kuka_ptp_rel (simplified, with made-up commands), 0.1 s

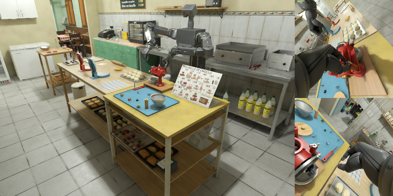R joints 113 36 -124 106 65 -48 74, 568 -118 277, 0 1 -100, 99 17 0, 5, tips 13 27 105, 13 52 105, 6 37 62, -8 34 55, -18 33 50. L joints 70 48 -78 113 79 -53 -8, 472 73 229, 4 -2 -100, -34 94 -4, 5, tips 15 -27 105, 14 -50 106, 5 -38 52, -9 -36 47, -18 -35 43. Torso joints 893. Base. Camera 1752 1483 765, -54 -73 -42, -80 60 -3

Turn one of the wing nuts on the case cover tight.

R: PTP_REL {A1 0.03, A2 0.05, A3 0.00, A4 0.08, A5 -0.04, A6 -0.02, A7 0.04}
R: GRIP(5.2)
L: PTP_REL {A1 0.01, A2 0.01, A3 0.00, A4 0.07, A5 -0.05, A6 -0.01, A7 0.07}
L: GRIP(6.4)
L: SET_thumb({thumb_x -0.1, thumb_y 1.5, thumb_z 0.0})
